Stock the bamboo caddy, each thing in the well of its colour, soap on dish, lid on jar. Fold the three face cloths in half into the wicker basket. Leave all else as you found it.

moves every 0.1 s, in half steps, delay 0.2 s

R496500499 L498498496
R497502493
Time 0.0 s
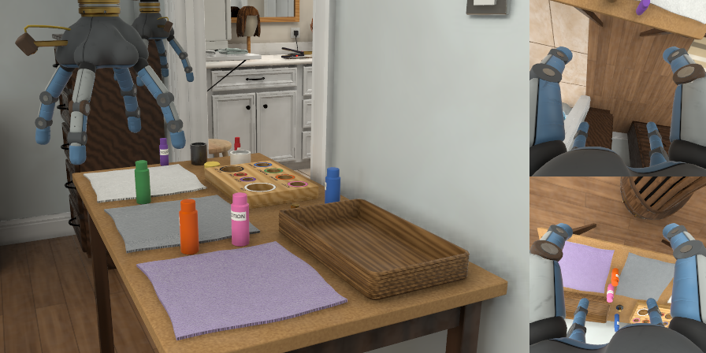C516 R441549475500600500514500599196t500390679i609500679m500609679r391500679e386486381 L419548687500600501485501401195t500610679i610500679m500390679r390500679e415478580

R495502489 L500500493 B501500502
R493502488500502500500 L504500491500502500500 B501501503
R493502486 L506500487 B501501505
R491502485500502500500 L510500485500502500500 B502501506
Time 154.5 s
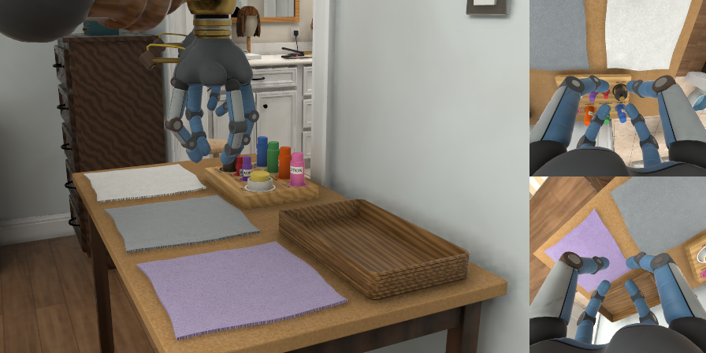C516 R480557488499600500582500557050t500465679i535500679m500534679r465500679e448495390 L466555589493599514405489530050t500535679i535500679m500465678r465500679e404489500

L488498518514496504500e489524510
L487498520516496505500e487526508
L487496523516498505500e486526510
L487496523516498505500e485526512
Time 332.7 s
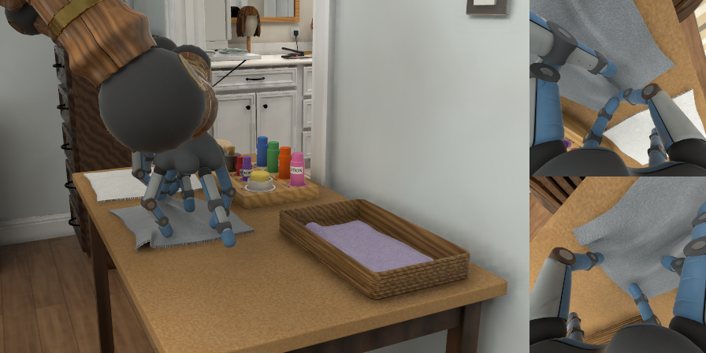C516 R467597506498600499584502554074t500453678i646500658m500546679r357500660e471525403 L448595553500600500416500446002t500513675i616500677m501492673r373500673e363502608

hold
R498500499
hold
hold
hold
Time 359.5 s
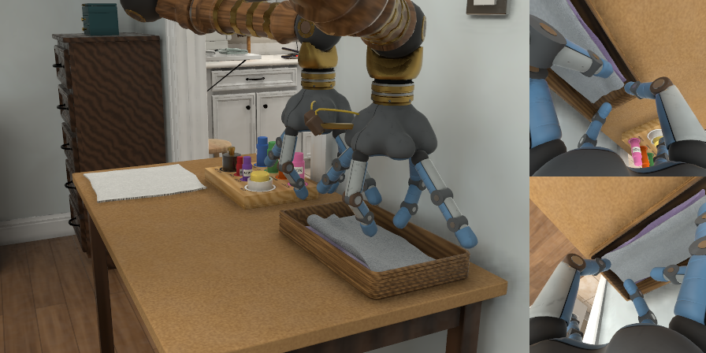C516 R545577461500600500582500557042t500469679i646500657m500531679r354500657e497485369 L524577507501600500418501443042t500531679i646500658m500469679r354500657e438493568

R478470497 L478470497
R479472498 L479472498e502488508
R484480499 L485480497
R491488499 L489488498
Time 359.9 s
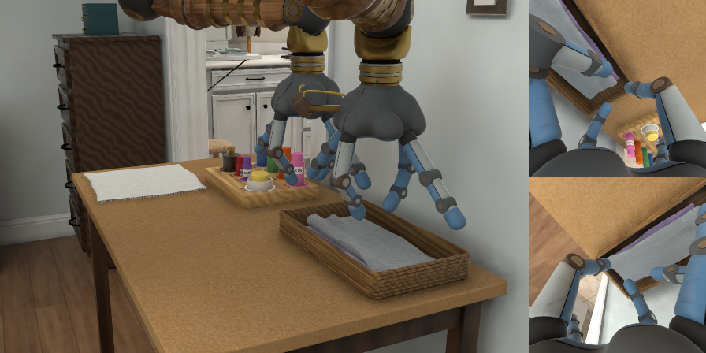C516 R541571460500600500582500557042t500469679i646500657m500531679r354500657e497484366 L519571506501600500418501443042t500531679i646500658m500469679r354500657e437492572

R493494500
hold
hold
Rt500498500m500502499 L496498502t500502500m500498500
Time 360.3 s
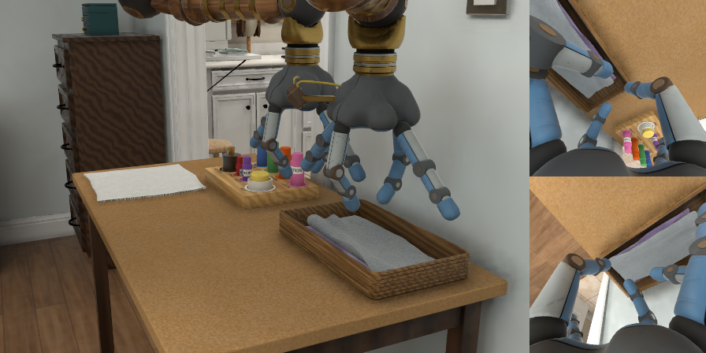C516 R539569459500600500582500557042t500469679i646500657m500531679r354500657e497483365 L518569506500600500418500443042t500531679i646500658m500469679r354500657e436492572

R495498504t500493500m500507499 L493498503t500508500m500492500
R491498506t500487500m500513500 L491498503t500513500m500487500
R488498507t500485500m500516500 L488498507t500514500m500485500
R483498508 L485498509t500510500
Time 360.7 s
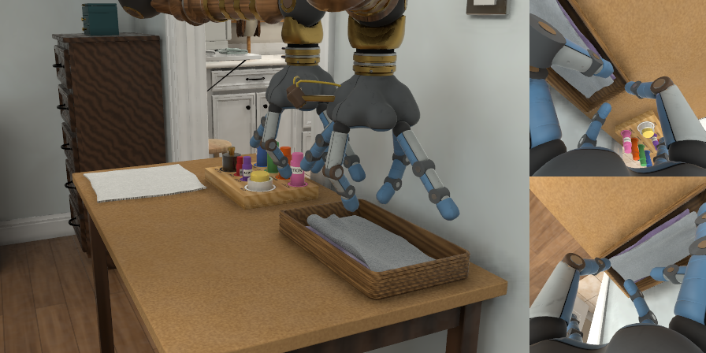C516 R539569460500600500582500557049t500465679i646500657m500534678r354500657e497483365 L517569506500600500418500443050t500535679i646500658m500465679r354500657e436492573

R479496510 L481496511
R474496514 L476496515
R470496516 L471498519
R466498519 L465498520
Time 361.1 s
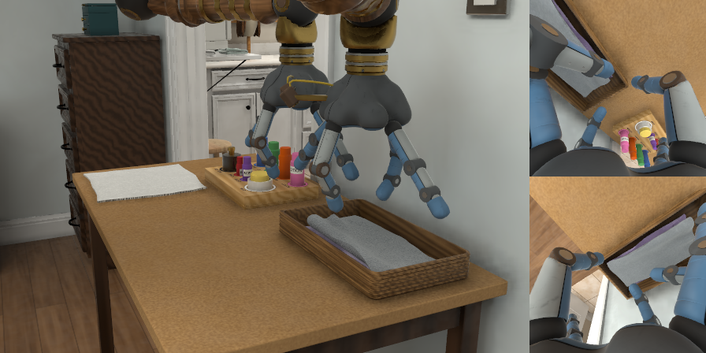C516 R536568462500600500582500557076t500452679i646500657m500548678r354500657e496484366 L514568508500600500418500443075t500548679i646500658m500453679r354500657e433493576

R462498521 L464496522
R457496525e505506515 L460496524e475502527
R454496527e505506518 L455498525
R451496528e502510518 L451496528
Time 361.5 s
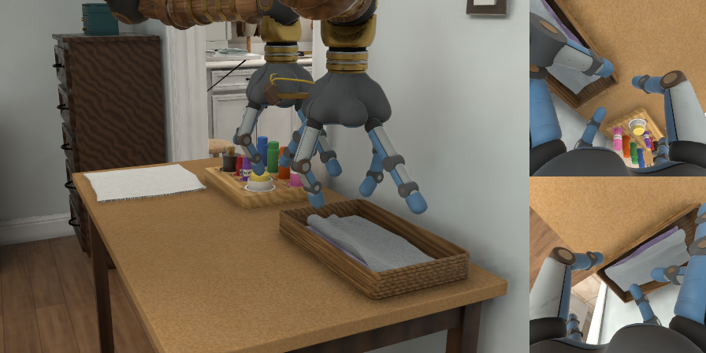C516 R528568466500600500582500557076t500452679i646500657m500548678r354500657e496486367 L507568513501600500418501443076t500548679i646500658m500452679r354500657e426495582

R447496530e501512520 L449496531
R446496531e504512524 L446496534
R443496532 L444496535
R440496533 L444496535
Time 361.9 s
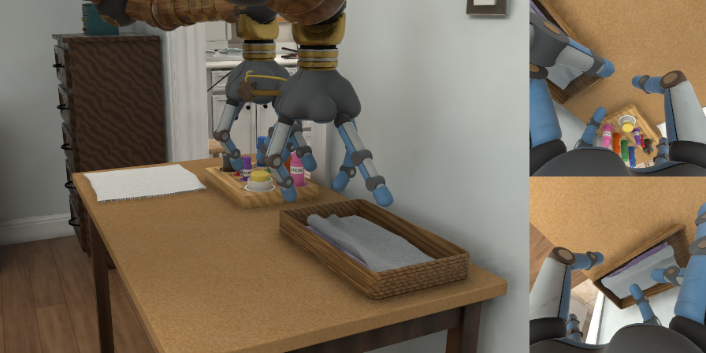C516 R518568472500600500582500557077t500452679i646500657m500548678r354500657e496488371 L496568519501600500418501443076t500548679i646500658m500452679r354500657e416497590

R439496534 L442496534
R439496534 L441496535e452500533
R439496534 L441496535e450498532
R439496534 L443496536e449498531
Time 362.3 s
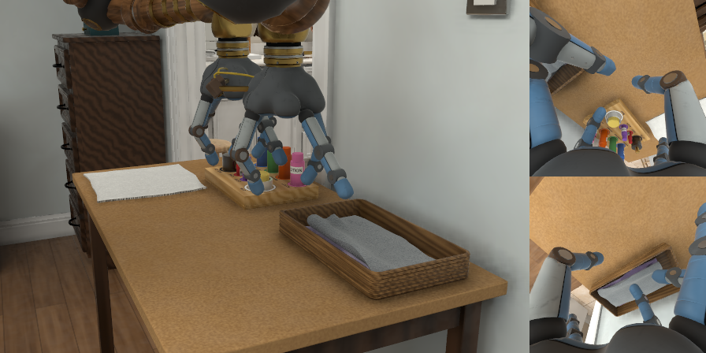C516 R505567479500600500582500557077t500452679i646500657m500548678r354500657e496492376 L484567526501600500418501443076t500548679i646500658m500452679r354500657e404499597

R438496536 L443496536e447496530
R441498538 L443498539
R443498539e504514545 L445498540
R445500540e504512548 L447500541
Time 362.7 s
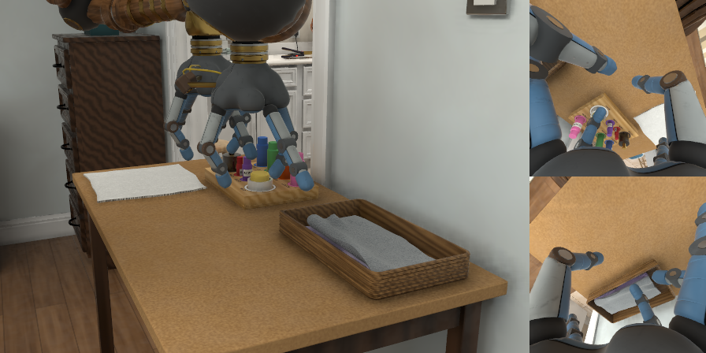C516 R492566487500600500582500557077t500452679i646500657m500548678r354500657e496496384 L471566535501600500418501443076t500548679i646500658m500452679r354500657e391498604

R448500543 L449500545
R450500546 L452500548
R451502549 L454502549
R454504551 L455504550e444480523
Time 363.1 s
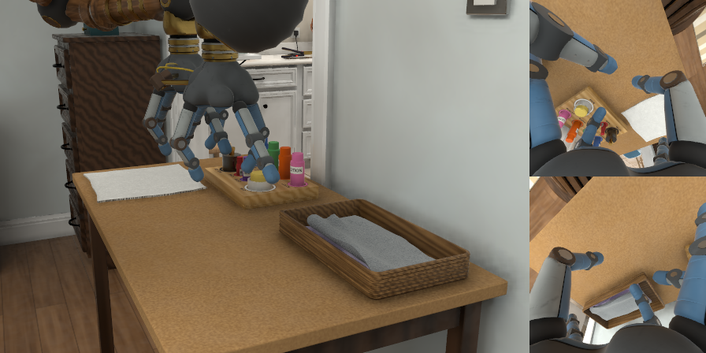C516 R480567497500600500582500557077t500452679i646500657m500548678r354500657e496499396 L460567545501600500418501443076t500548679i646500658m500452679r354500657e376497610

R457504551 L459504552
R460504553e497508563 L462504554
R464504555e496504564 L464504555
R465506556e492506564 L465504556
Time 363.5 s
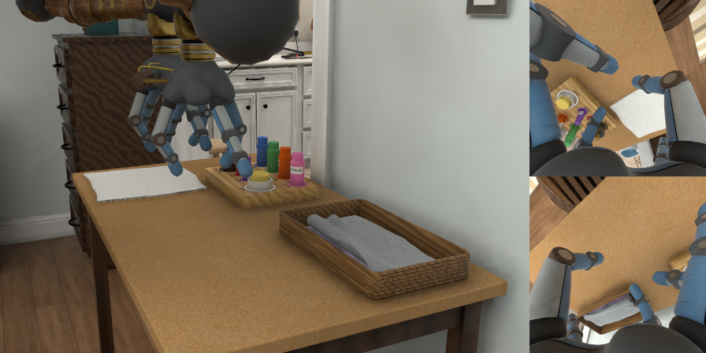C516 R471568509500600499582501557077t500452679i646500657m500548678r354500657e495502410 L451568556501600500418501443076t500548679i646500658m500452679r354500657e362493615

R464506555e490506563 L465506556
R464506555e488506562 L467506555
R465506556e487504561 L467504555
R465506554e484502561 L467504555
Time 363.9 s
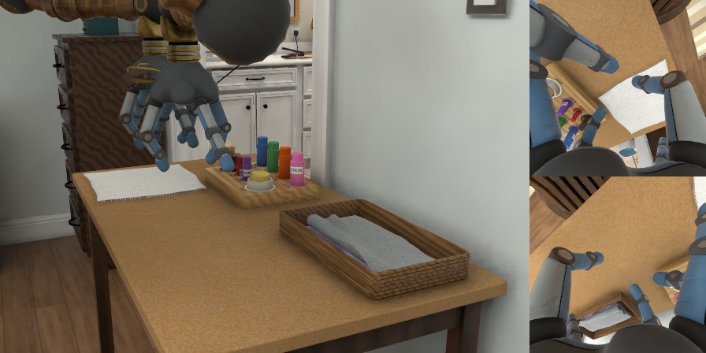C516 R463569522500600499582501557077t500452679i646500657m500548678r354500657e493504424 L443569569500600500418500443076t500548679i646500658m500452679r354500657e350488617

R467504555e484500561 L465506556
R465504556e484498561 L464506555
R465506556e481498562 L467506555
R465506556e479496561 L465504556
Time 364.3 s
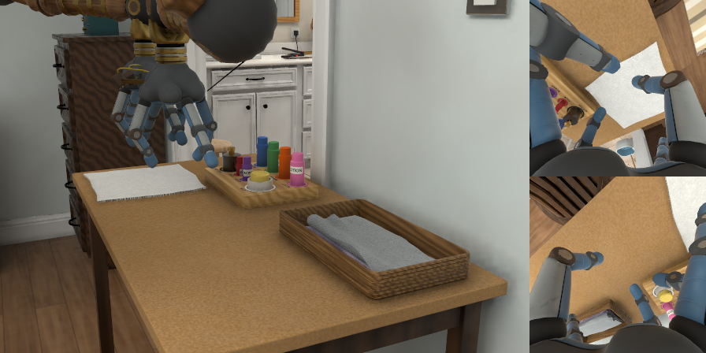C516 R455571535500600499582501557077t500452679i646500657m500548678r354500657e489504438 L436571582500600500418500443076t500548679i646500658m500452679r354500657e338483618

R464506555e478494560 L467504555
R465504554e475494560 L465506556
R467506555e473492559 L465506556
R467508555503502499500e472492558 L465508554500502500500
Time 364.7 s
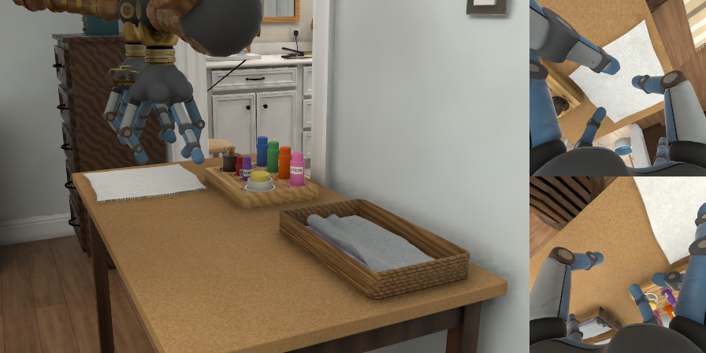C516 R448573548500600499582501557077t500452679i646500657m500548678r354500657e484502452 L428572595500600500418500443076t500548679i646500658m500452679r354500657e328478618

R465512554e470492557 L468512553
R468516553e467494555 L469516551
R470520550503502499500e466494552 L470518550
R473524545 L473524545500502500500
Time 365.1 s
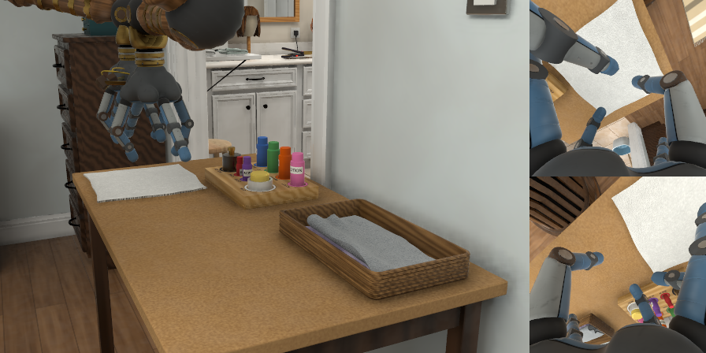C516 R440575560500600499583501556077t500452679i646500657m500548678r354500657e477501465 L421575608500600500417500444076t500548679i646500658m500452679r354500657e321475617

R478530538 L475530538
R484536532503502499500 L480534530
R488538526 L485538523
R491538518 L489538517502502501500
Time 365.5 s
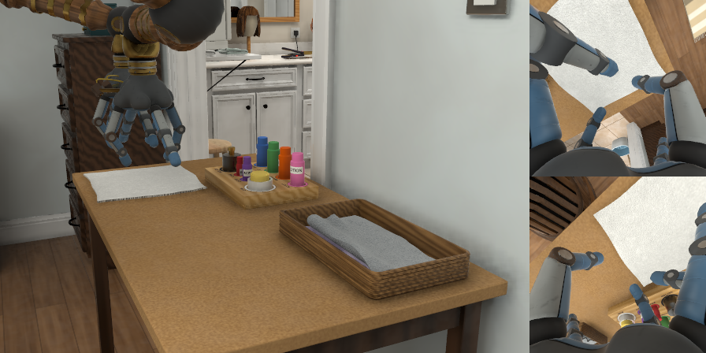C516 R435582571500600499583501555077t500452679i646500657m500548678r354500657e470500474 L415582618500600499417499445076t500548679i646500658m500452679r354500657e317475616

R491536513 L491534513
R495534508 L493530510
R497530505503502499500e484500513 L495528504501500498500
R497524501 L498524499
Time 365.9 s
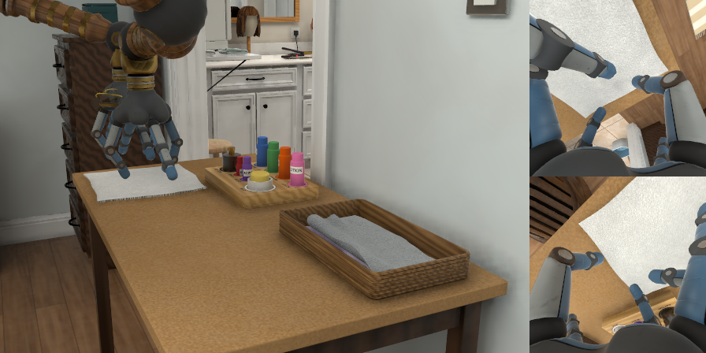C516 R433590575500600499584500555077t500452679i646500657m500548678r354500657e464502478 L413590622499600499416499446076t500548679i646500658m500452679r354500657e318479615

R499518497 L498520499
R498516496 L498514499
R501510498 L499508497
R499504497500500500500 L499504497
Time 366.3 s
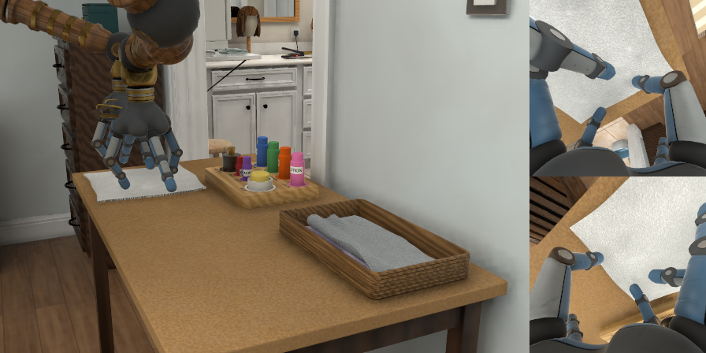C516 R433596576500600500584500554077t500452679i646500657m500548678r354500657e463502478 L413596623500600500416499446076t500548679i646500658m500452679r354500657e319481613

R499502497 L499502497500502500500
hold
hold
hold
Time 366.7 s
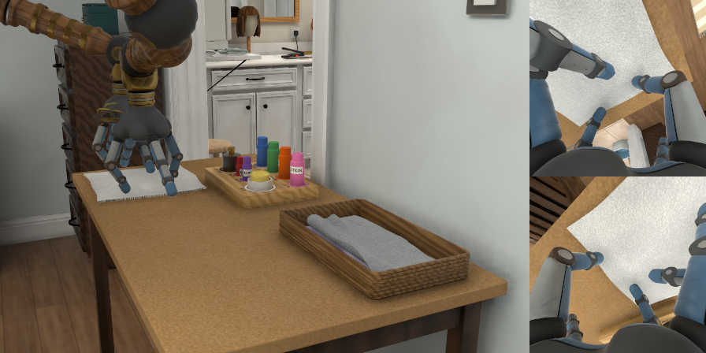C516 R433597576500600500584500554077t500452679i646500657m500548678r354500657e462503478 L413597623500600500416500446076t500548679i646500658m500452679r354500657e319482613

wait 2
R499498494 L501498496e508498505
R500498493 L502498494
R501498496
hold
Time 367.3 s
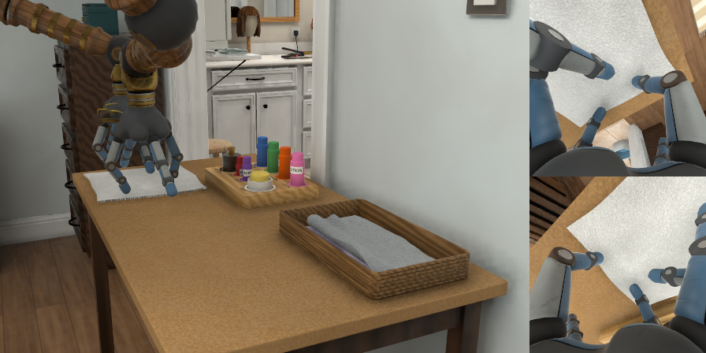C516 R433597575500600500584500554077t500452679i646500657m500548678r354500657e462503478 L413597622500600500416500446076t500548679i646500658m500452679r354500657e319481614

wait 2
R499504497 L499504497
R499510497 L499510497
R499512497 L499512497
R499510497 L499510497
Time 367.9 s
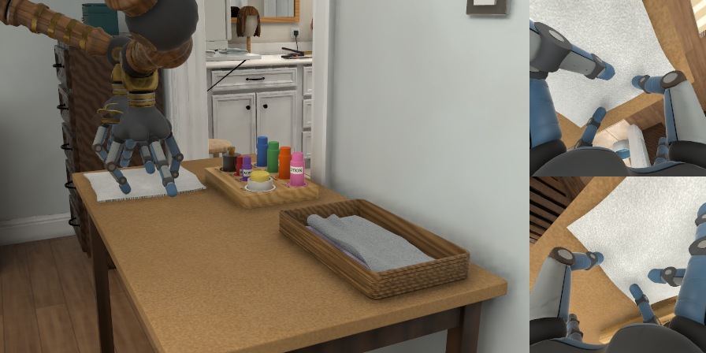C516 R433598575500600500584500554077t500452679i646500657m500548678r354500657e462503478 L413598622500600499416499446076t500548679i646500658m500452679r354500657e320482614

R499506497 L498510496
R499506497t500501500m500499500 Lm499499501
Rt500505499i496500503m500494499r502500502 Lt500499500m499501501r501500501
Rt500508498i492500506m500489497r507500506 Lt500495499i496500503m500506499r504500503
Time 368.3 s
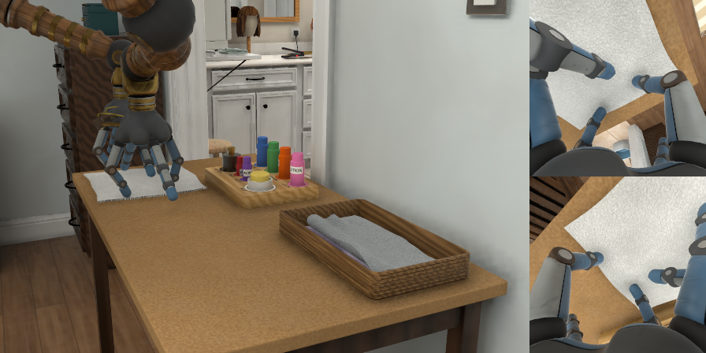C516 R433600575500600500584500554077t500452678i646500657m500548678r354500657e461504478 L413599622500600500416500446076t500548678i646500658m500453678r354500657e320483613

R499504497t500509497i492500506m500487496r510500508 L499506497t500492498i493500506m500511498r507500506
Rt500508498i492500506m500489497r509500507 Lt500491497i492500506m500512497r508500506
Rt500504499i492500506m500496500r508500506 L498504496i492500506r508500506
Rt500501501i492500505m500501502r508500506 Lt500497500i492500506m499506499r508500506
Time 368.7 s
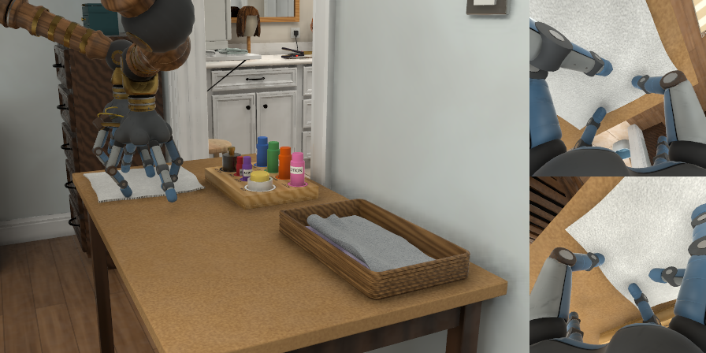C516 R433600575500600500584500554063t500457677i639500663m500540676r361500664e461504478 L413599622500600500416500446070t500544678i641500661m501455677r358500661e320483613

Ri493500505m500503502r508500505 L498502496t500500501i492500505m500501501r508500505
Rr504500502 L498504496t500501501i492500505m500499501r508500505
Ri499500501m500504502r499500499 Lt500502501i492500505m500498501r508500505
Rt500500501i503500498r496500497 Li499500501r501500501
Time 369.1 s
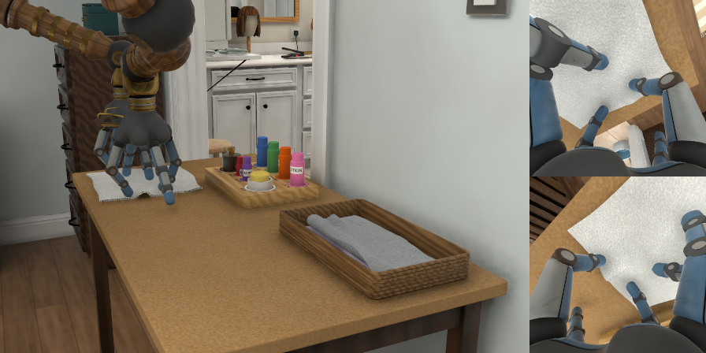C516 R433600575500600500584501554061t500458678i630500669m500538676r371500670e461504478 L413600622500600500416500446061t500541677i632500668m501460676r368500668e320483613

Ri506500496r494500496 Li504500498m499497502r496500498
Ri508500495r493500495 Lt500503502i508500495r492500495
Rt500501500i508500495m500502501r493500495 Li509500494r491500494
Rt500505499i505500497m500496499 Lt500498500m500503500r494500496
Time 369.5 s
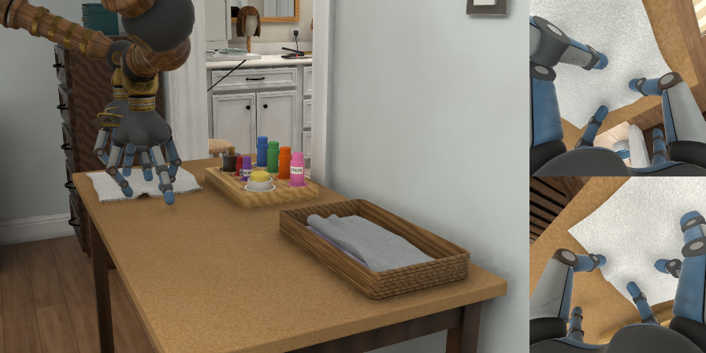C516 R433600575500600500584501554062t500458678i633500667m500539677r367500667e461504478 L413600622500600500416500446061t500541677i630500669m500460676r370500669e320483613

Rt500510497i497500502m500489497r503500502 Lt500493498i499500501m500511497r501500501
Rt500514495i493500505m500483494r508500506 Lt500489496i492500505m500517494r507500505
Rt500514495i492500506m500484494 Lt500489496
Rt500510497i492500505m500488496r508500505 Lt500490497i492500505m499513496r508500505
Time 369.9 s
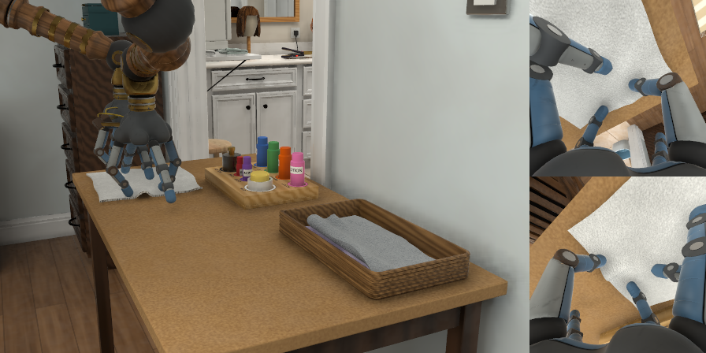C516 R433600575500600500584501554053t500462677i637500665m500535676r363500665e461504478 L413600622500600500416500446057t500539677i636500666m501462676r364500666e320483613

Rt500507499i492500505r508500505 L501500498t500492498i492500505m499507498r507500504
Rt500505499i493500504m500495499r508500505 Li492500505m500505500r507500504
Rt500490505i506500496m500513507r494500496 Lt500494499i491500505m500504500r507500504
Rt500494506i519500486m500509508r480500485 Lm500504500r506500503
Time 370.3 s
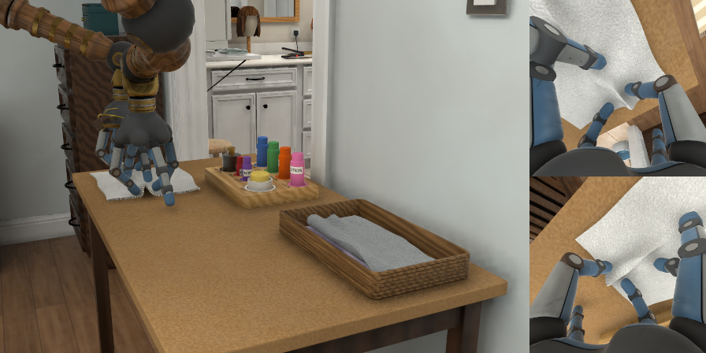C516 R433600576500600500584500554026t500475674i627500671m500520671r373500672e461504478 L413600622499600499416499446031t500528674i625500672m500478671r374500672e320483613

Rt500495505 Lt500495499m500504499r505500502
Rt500499503m500501503 Lt500495499i496500502m500504499r504500502
Rt500502502m500498502 Lt500495499m500504499r504500502
R499498497t500503501m500497501 Lm500504500
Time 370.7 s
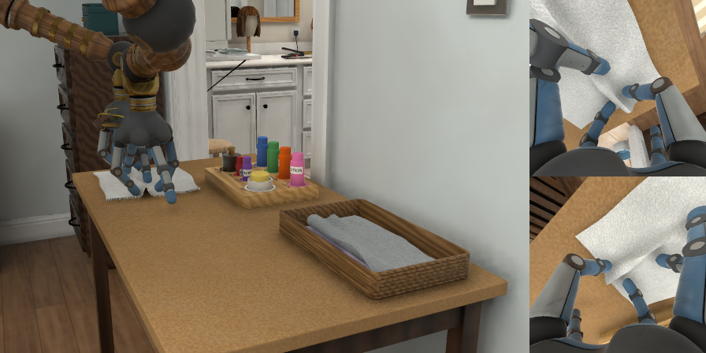C516 R433600576500600500584500554035t500473677i643500660m500527678r357500660e461504478 L413600622500600499416499446021t500523673i621500675m500482671r381500675e320483613

Rt500503501m500497501 Lt500497500r503500501
Rt500505500m500495500 Lt500497500m500503500
Rt500505500m500494500 Lt500496500m500504499
Rt500506499m500493499 L499498497t500495499m500504499
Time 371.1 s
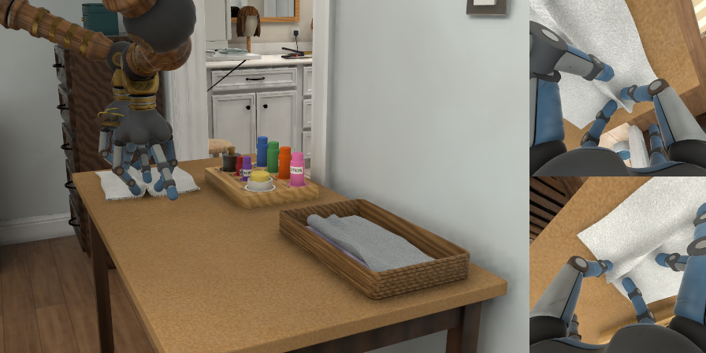C516 R433599576500600500584500554031t500474679i645500658m500525679r355500658e462504478 L413600622500600499416499446013t500519673i620500675m500486671r384500677e320483613

Rt500506500m500498499 Lm500504499
Rt500506500 Lt500496499m500504499
Rt500505500 Lt500496499i497500501
Rt500507499 Lm500505498
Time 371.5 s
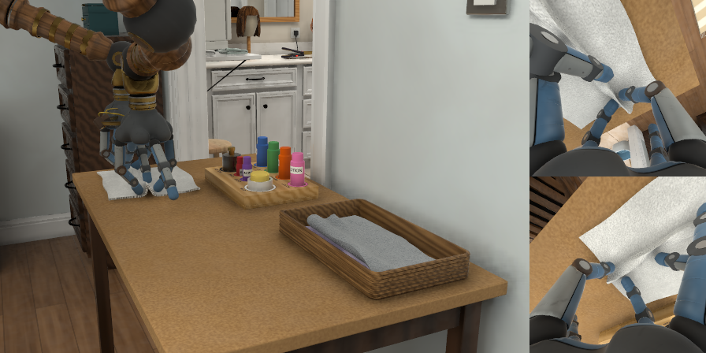C516 R433599576500600500584500554023t500480679i645500658m500523680r355500658e462504478 L413600622500600499416499446006t500515673i620500675m500489671r385500677e320483613

Rt500507499 Lt500495499i497500501
Rt500507499 Li496500502m500506498
Rt500507499 Lt500495498
Rt500507499 Lt500495498m500507497
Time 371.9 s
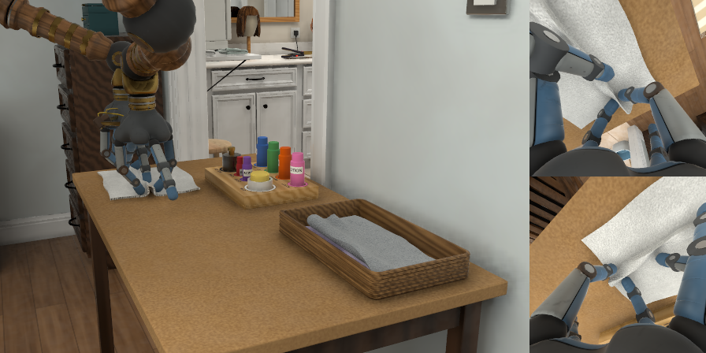C516 R433599576500600500584500554018t500486680i645500658m500524680r355500658e462504478 L413600622500600499416499446005t500514674i619500676m500490671r385500677e320483613

Rt500507499 Lt500494497i497500501m500508496
Rt500507500
Rt500507500m500498499
Rt500507495i498500502m500489495r502500502 Lt500494497
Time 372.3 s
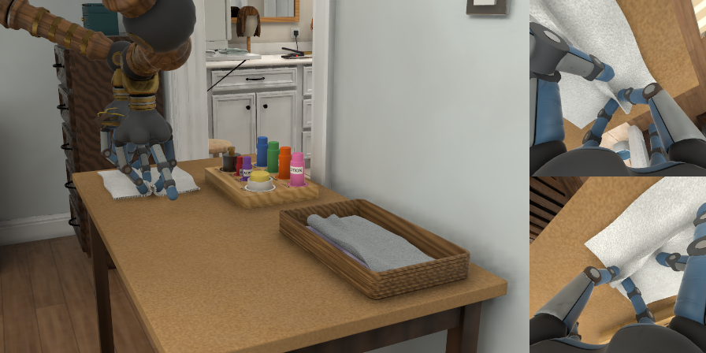C516 R433599576500600500584500554012t500493680i645500658m500524680r355500658e462504478 L413600622500600499416499446004t500514674i618500676m500490673r385500677e320483613

Rt500512491i492500506m500480491r505500505
Rt500514489m500476488r508500506 Lm500508495
Ri492500506r508500506
Ri492500506m500481489r508500506
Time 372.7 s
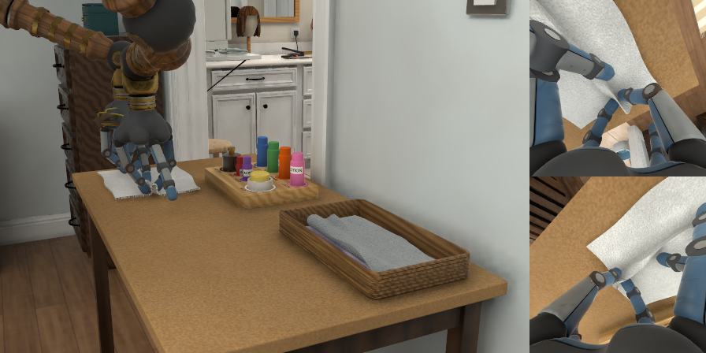C516 R433599576500600500584500554004t500496679i641500662m500519678r357500660e461504478 L413600622500600499416499446004t500513675i618500676m500490673r385500677e320483613

Ri492500505r508500505
Ri492500505r508500505
Ri492500505r508500505
Ri492500505r508500505
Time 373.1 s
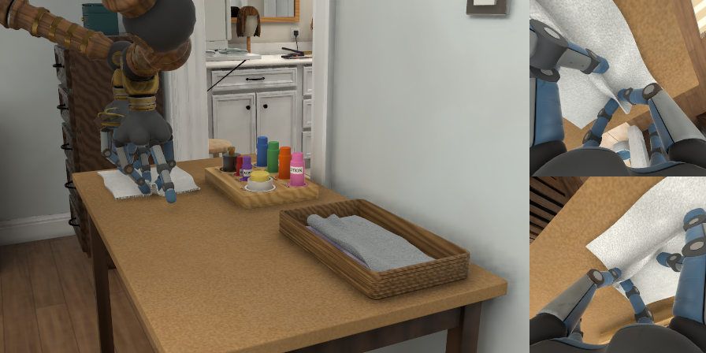C516 R433599576500600500584500554003t500496679i631500669m500518678r367500668e461504478 L413600622500600499416499446004t500513675i618500676m500490673r385500677e320483613

Ri492500505r508500505
Ri491500504r509500505
Ri493500503r509500504
Ri494500502
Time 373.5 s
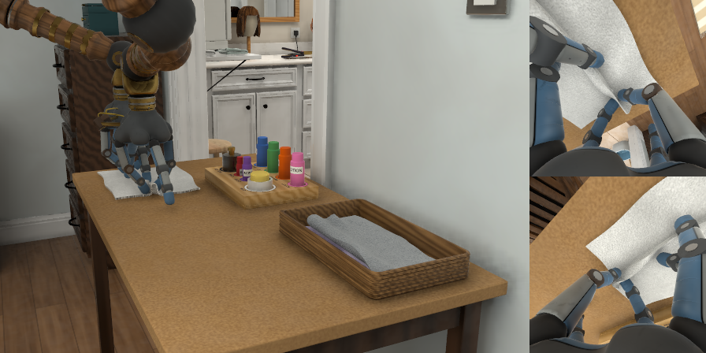C516 R433599576500600500584500554003t500496679i622500674m500518678r377500673e461504478 L413600622500600499416499446004t500513675i618500676m500490673r385500677e320483613

L498498499
R499498497
R499494497 L498494499
R499490497 L499490497t500494497
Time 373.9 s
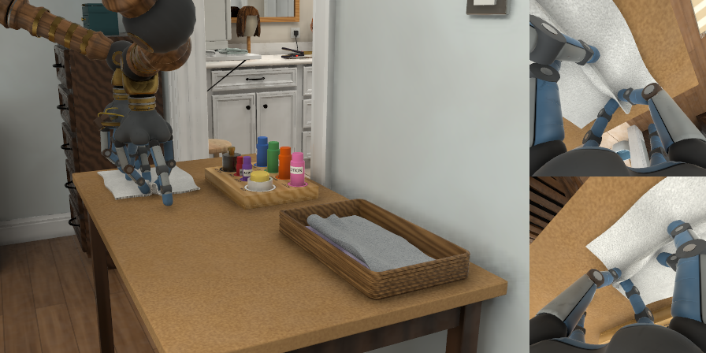C516 R433599576500600500584500554003t500496679i615500677m500518678r384500677e461504478 L413600622500600499416499446004t500513675i617500676m500490673r385500677e320483613

R499488497 L499488497
R499484497 L499484497m500509495
R499480497 L499480497
R499478497 L499476497t500494496
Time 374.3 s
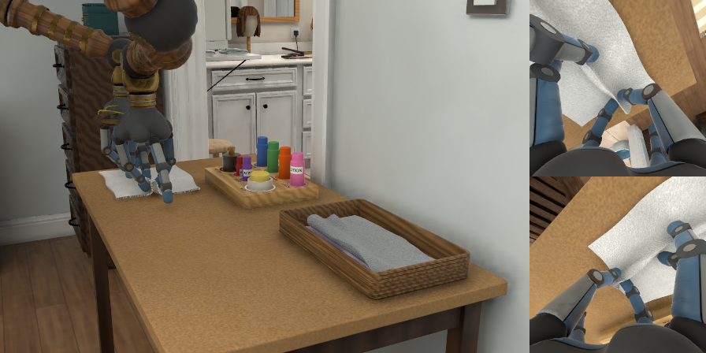C516 R433597576500600500584500554003t500496678i615500677m500518678r384500677e462503478 L413598622500600500416500446004t500513675i616500677m500490673r385500677e319482614

R499476497 L499474497t500493496
R498472499 L499472497
R498470499 L498470499
R499468497 L498470499
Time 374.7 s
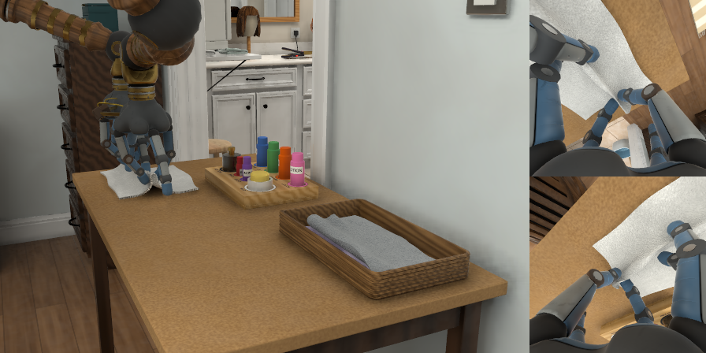C516 R433592576500600500584500554003t500496678i615500677m500518678r384500677e464502477 L413592622500600500416500446003t500513675i616500677m500490673r385500677e318479614

R499468497 L499468497
R499468497e509484508 L499466497
R498468496e509482508 L499466497
R499466497 L498466499
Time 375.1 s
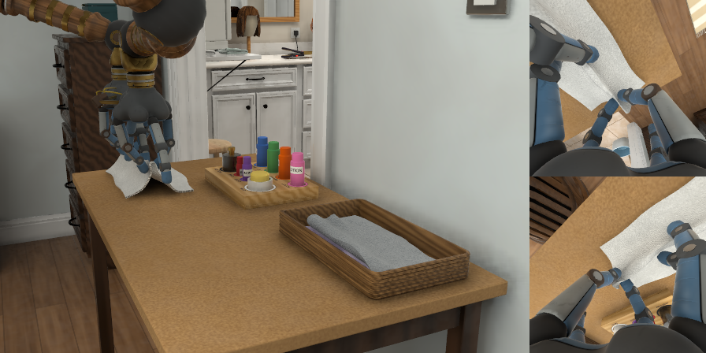C516 R433585576500600500584500554003t500496678i615500677m500518678r384500677e466500477 L413586622500600500416500446003t500513675i616500677m500490673r385500677e317476615

R499466497 L498466499
R499466497 L499466497e501478510
R499468497 L499466497
R499468497 L501466496
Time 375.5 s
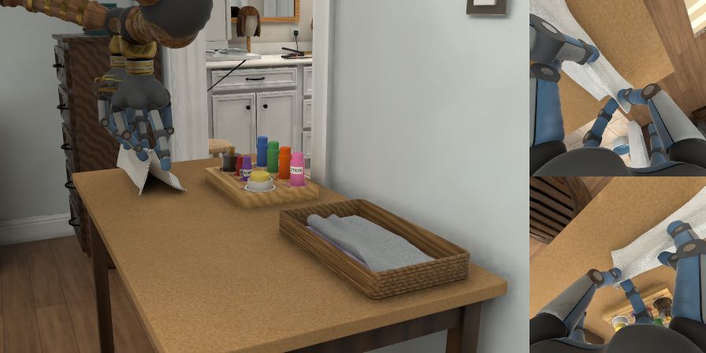C516 R433578576500600500584500554003t500496678i615500677m500518678r384500677e468498477 L413579622500600500416500446003t500513675i616500677m500490673r385500677e315472616

R499468494 L501468496
R500466493 L500468493
R503468492 L501466491
R504468491e511484505 L503466492
